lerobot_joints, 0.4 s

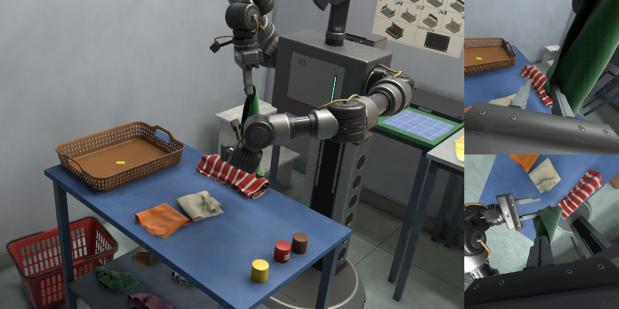R joints 140 1 -115 82 -59 57 35, 490 7 411, -5 17 -98, -58 -81 -10, 2. L joints 94 12 -103 60 -60 76 23, 525 9 229, -62 -68 -38, -74 67 0, 40. Torso joints 703. Base. Camera 1591 918 947, -67 -58 -47, -68 73 7
{"right_j1.pos": 140.5, "right_j2.pos": 0.8, "right_j3.pos": -115.4, "right_j4.pos": 81.9, "right_j5.pos": -59.2, "right_j6.pos": 57.5, "right_j7.pos": 35.0, "right_grip.pos": 2, "left_j1.pos": 94.0, "left_j2.pos": 12.1, "left_j3.pos": -103.0, "left_j4.pos": 59.6, "left_j5.pos": -59.9, "left_j6.pos": 76.4, "left_j7.pos": 23.1, "left_grip.pos": 37, "t1.pos": 702.9, "forward.pos": 0.0, "left.pos": 0.0, "turn_left.pos": 0.0}

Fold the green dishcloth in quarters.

{"right_j1.pos": 140.5, "right_j2.pos": 0.8, "right_j3.pos": -115.4, "right_j4.pos": 81.9, "right_j5.pos": -59.2, "right_j6.pos": 57.5, "right_j7.pos": 35.0, "right_grip.pos": 0, "left_j1.pos": 94.2, "left_j2.pos": 12.4, "left_j3.pos": -101.6, "left_j4.pos": 60.5, "left_j5.pos": -60.5, "left_j6.pos": 75.6, "left_j7.pos": 23.8, "left_grip.pos": 37, "t1.pos": 702.9, "forward.pos": 0.0, "left.pos": 0.0, "turn_left.pos": 0.0}
